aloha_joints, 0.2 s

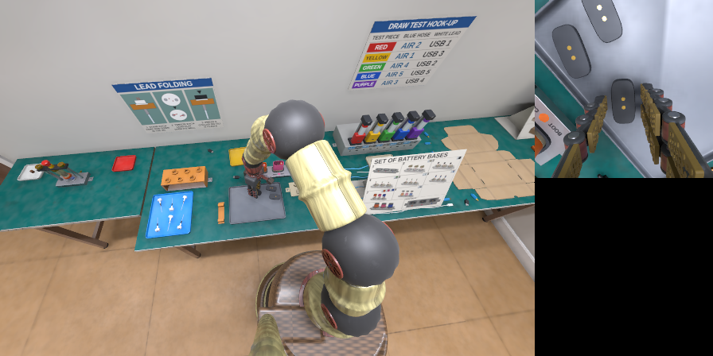R joints -28 24 38 91 0 27 -36, 504 255 30, 0 0 -100, -90 43 0, 40. Torso joints 255. Base. Camera 45 196 930, 51 0 -86, 1 -100 0
[-0.492, 0.413, 0.667, 1.589, 0.004, 0.463, -0.634, 0.31, 0.255, 0.000, 0.000, 0.000]

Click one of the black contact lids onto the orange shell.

[-0.492, 0.414, 0.667, 1.589, 0.003, 0.464, -0.632, 0.15, 0.255, 0.000, 0.000, 0.000]
